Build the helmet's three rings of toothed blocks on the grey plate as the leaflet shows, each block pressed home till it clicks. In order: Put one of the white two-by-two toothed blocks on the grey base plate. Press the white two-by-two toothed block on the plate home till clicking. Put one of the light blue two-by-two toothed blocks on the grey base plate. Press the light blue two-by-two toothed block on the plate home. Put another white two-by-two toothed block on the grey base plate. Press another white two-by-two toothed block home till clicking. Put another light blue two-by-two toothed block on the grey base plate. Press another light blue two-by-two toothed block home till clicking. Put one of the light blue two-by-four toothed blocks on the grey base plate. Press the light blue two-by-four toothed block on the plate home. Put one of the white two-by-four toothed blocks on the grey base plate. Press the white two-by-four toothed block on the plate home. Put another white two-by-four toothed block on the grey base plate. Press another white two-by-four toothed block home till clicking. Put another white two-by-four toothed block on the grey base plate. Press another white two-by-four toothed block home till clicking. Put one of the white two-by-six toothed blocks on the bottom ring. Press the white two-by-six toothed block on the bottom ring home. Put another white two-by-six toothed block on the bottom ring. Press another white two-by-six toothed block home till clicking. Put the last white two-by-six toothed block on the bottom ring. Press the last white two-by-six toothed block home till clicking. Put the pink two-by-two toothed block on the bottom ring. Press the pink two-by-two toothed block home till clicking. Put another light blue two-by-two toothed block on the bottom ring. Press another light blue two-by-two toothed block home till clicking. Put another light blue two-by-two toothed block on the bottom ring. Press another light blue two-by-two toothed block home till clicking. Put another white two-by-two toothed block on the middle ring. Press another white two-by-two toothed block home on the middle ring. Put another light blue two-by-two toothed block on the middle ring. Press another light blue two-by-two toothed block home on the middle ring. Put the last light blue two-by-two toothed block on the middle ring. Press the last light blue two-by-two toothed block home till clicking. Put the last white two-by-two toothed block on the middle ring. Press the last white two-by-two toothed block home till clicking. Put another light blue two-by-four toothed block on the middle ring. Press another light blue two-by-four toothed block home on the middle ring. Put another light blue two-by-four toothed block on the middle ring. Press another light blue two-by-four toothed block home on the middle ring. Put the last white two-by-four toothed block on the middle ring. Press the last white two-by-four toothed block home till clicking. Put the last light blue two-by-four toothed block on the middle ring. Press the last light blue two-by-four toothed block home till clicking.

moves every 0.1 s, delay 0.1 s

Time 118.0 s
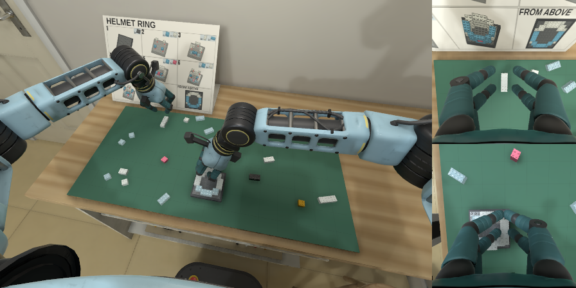C553 R492624321464593510520498598000t519493630i519506630m481515631r481487631e582560289 L453619380508593537598500480027t519522631i519479631m481478631r481522631e401566300 E510553

R501501499
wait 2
Rt500500499i500499499m500496499r500504499
Rt500494500i500506500m500501499r500499499
Rt500488501i500513501m500505500r500493500
Rt500487501i500514501m500507500r500491500
hold
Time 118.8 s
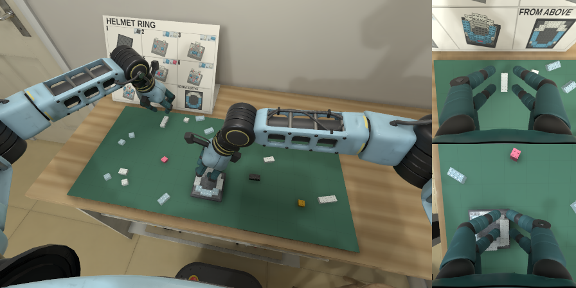C553 R492625321464593510520498598013t519485631i519514631m481517631r481484631e582560289 L453619380508593537598500480027t519522631i519479631m481478631r481522631e401566300 E510553

hold
hold
hold
R500498499
R500495499
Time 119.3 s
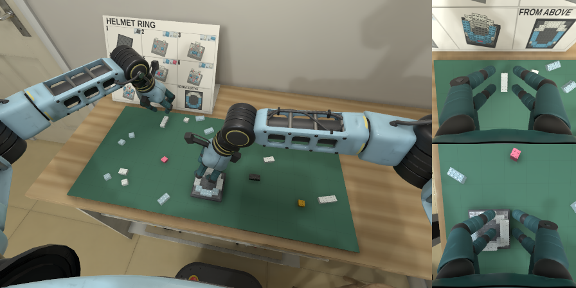C553 R492625321464593510520498598026t519479631i519521631m481522631r481478631e582560289 L453618380508593537598500480027t519522631i519479631m481478631r481522631e401566300 E510553

R501491499
R501488501
R503489506
R504492513499499501500
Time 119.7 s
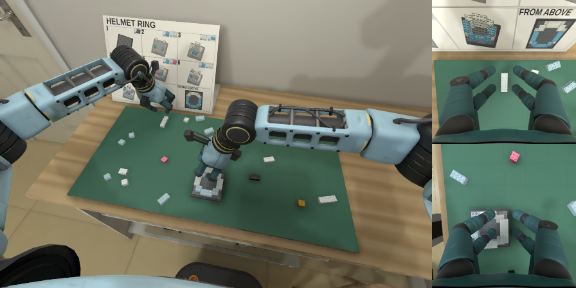C553 R492622321464593510520498598026t519479631i519521631m481522631r481478631e583559289 L453618380508593537598500480027t519522631i519479631m481478631r481522631e401566300 E510553

R505497515498499501500
R504501513498499501500
R503504508
R502506503
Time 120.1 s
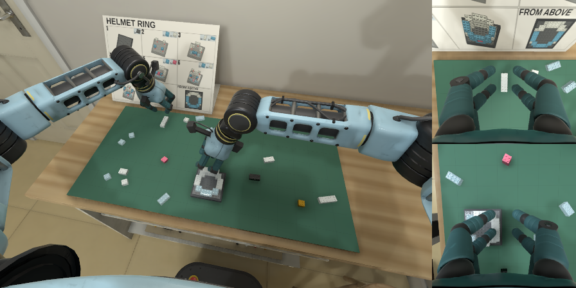C553 R493621326463593507519500598026t519479631i519521631m481522631r481478631e582559289 L453619380508593537598500480027t519522631i519479631m481478631r481522631e401566300 E510553

R500510499
R499515497
R498516496
hold
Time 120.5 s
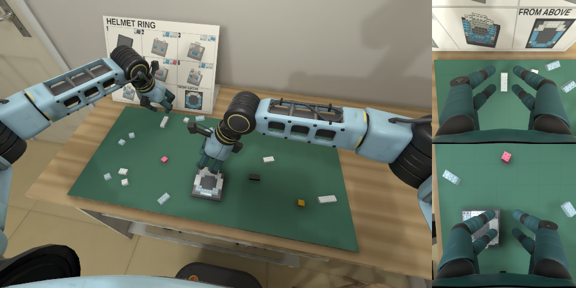C553 R493623327463593507519500598026t519479631i519521631m481522631r481481629e581561290 L453618380508592537598500480027t519522631i519479631m481478631r481522631e400566300 E510553

R500514500r500496504 L500501501
Rr500493506
Rr500491507
Rr500490507
Rr500488507
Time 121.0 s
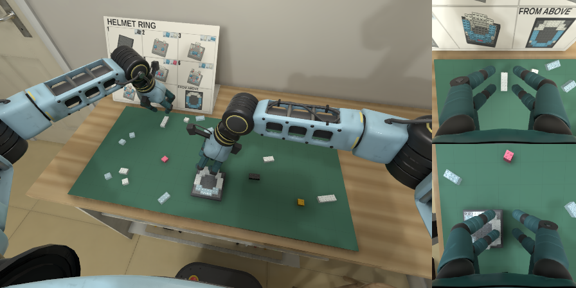C553 R493624327464593506519501598026t519479631i519521631m481522631r481484627e581561291 L453618381508592537598500480027t519522631i519479631m481478631r481522631e401566301 E510553

Rr500487508
R501514501r500486508
Rr500485508
R500515501r500484507
Rr500483507
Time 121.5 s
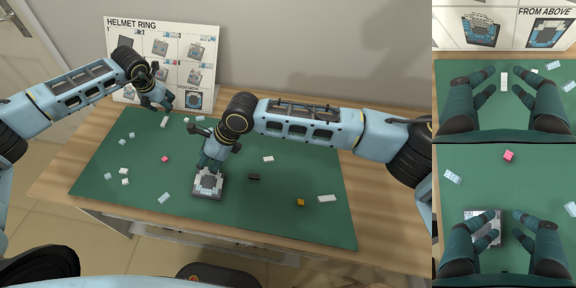C553 R493624327464593506519501598026t519479631i519521631m481522631r481484629e581561291 L453618381508592537598500480027t519522631i519479631m481478631r481522631e401566301 E510553

Rr500482507
Rr500481506
Rr500480506
R500511501r500480506
R500502500r500479506
R507491498502499501500r500479505e511492497
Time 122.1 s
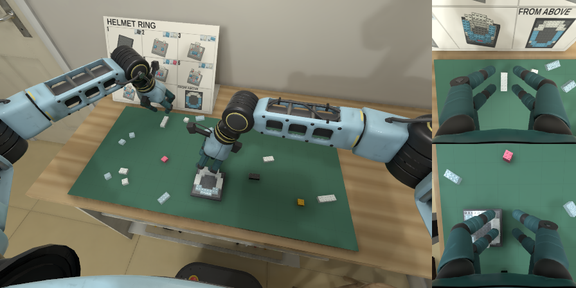C553 R493623327464593505519502598026t519479631i519521631m481522631r481482631e580561291 L453618381508593537598500480027t519522631i519479631m481478631r481522631e401566301 E510553

R519480493502498501500r500479504
R537475486502496501500
R557476480501495501500r500505498
R571485476500493501500r500513496
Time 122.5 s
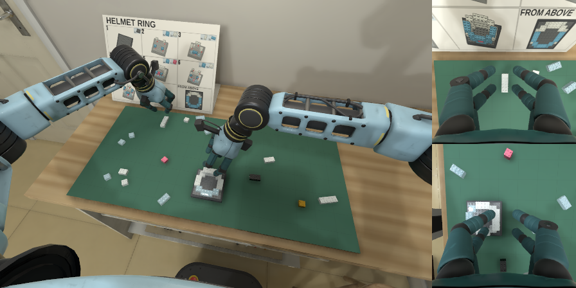C553 R500617323463593506516500599027t519479631i519521631m481522631r481463636e587558287 L453618380508593537598500480027t519522631i519479631m481478631r481522631e401566299 E510553

R577493476500492500500r500514496e560496456
R578499476500492500500e556496450
R578502475500492499500e550496446
R578504475499492500500r500502499e544499442
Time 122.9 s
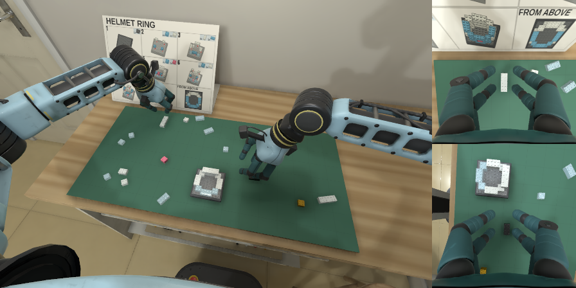C553 R525615316462592504508499600027t519479631i519521631m481522631r481477632e607556273 L453618380508593537598500480027t519522631i519479631m481478631r481522631e400565300 E510553

R579506475499491499500e537500441
R579510475499491499500e531499440
R578514475499492499500
R572516477499493499500
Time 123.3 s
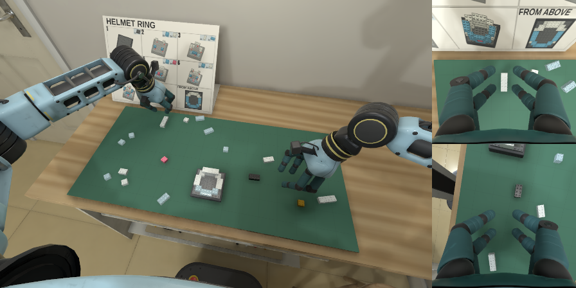C553 R551617308462592500498499600027t519479631i519521631m481522631r481478631e621555253 L453618380508593537598500480027t519522631i519479631m481478631r481522631e400565300 E510553

R563518480499493499500
R549520484
R532520489499496499500
R518517493
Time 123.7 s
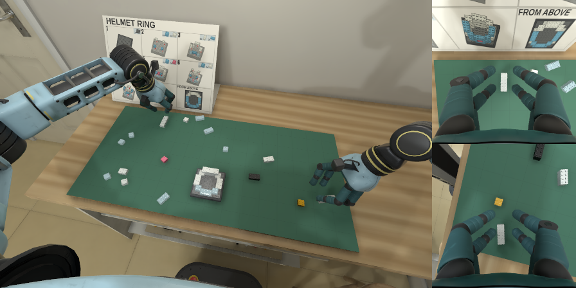C553 R571623302462592497491500600027t519479631i519521631m481522631r481478631e625555237 L453618380508593537598500480027t519522631i519479631m481478631r481522631e400566300 E510553

R507512497
R502507498
R500503499
hold
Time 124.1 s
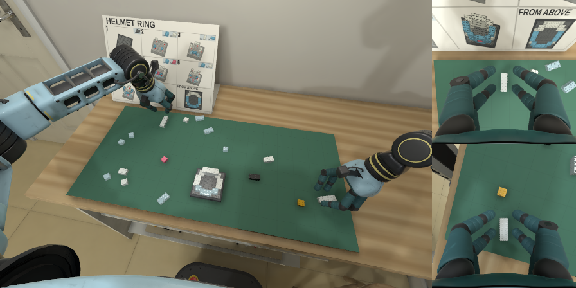C553 R574627301462593496490500599027t519479631i519521631m481522631r481478631e626556235 L453618380508593537598500480027t519522631i519479631m481478631r481522631e400566300 E510553

hold
R500507499t500504500i500495500m500495500r500505500
R499512499
R499513498t500504500i500495500m500495500
R499508499t500504500i500495500m500495500r500505500
